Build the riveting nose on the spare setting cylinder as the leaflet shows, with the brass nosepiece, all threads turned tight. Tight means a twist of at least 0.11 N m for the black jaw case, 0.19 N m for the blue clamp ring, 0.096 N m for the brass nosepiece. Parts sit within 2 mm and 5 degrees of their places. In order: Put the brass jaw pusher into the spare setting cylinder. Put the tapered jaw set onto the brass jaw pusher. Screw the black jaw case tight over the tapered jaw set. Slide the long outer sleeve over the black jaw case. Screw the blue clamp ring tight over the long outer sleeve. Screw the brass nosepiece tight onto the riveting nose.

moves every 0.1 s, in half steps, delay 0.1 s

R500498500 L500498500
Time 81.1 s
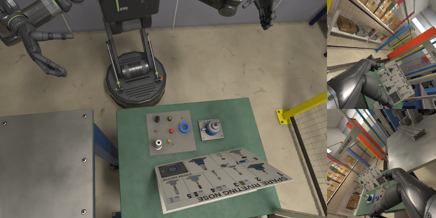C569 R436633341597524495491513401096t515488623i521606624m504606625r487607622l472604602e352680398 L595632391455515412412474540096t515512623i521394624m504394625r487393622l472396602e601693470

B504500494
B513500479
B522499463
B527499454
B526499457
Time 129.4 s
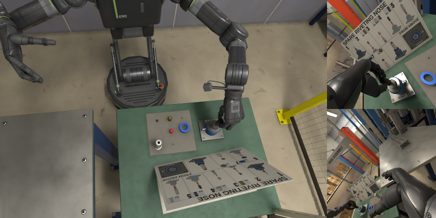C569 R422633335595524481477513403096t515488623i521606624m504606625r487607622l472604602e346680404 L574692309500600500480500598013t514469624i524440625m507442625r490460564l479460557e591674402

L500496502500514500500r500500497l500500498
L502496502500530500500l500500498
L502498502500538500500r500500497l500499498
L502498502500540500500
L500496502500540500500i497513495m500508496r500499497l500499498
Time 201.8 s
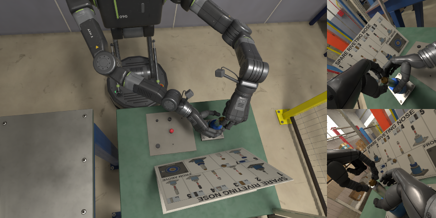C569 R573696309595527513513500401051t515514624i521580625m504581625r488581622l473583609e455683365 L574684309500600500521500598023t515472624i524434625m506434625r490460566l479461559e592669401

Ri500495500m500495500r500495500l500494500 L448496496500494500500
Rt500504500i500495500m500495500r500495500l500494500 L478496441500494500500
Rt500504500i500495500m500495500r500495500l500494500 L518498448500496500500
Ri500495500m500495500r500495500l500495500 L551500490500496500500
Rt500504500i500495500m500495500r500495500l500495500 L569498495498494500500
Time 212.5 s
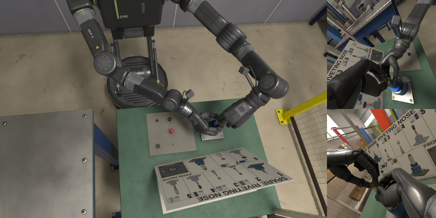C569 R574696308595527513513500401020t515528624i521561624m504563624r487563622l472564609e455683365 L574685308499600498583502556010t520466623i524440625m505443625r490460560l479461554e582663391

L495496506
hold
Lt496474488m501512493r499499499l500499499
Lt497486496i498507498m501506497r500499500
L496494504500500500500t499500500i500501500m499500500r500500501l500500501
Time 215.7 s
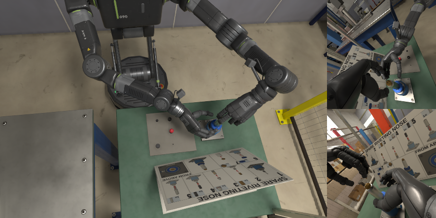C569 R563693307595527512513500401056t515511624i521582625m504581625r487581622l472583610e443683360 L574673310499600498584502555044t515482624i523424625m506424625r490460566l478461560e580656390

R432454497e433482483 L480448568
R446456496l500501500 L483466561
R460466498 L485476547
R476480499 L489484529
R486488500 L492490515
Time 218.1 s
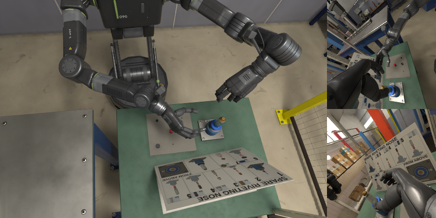C569 R546682305595527513513500401060t515509624i521584625m504584625r487584621l472587609e426679356 L569660325499600498584502555044t515482624i523424625m506424625r490460566l478461560e590657399

done
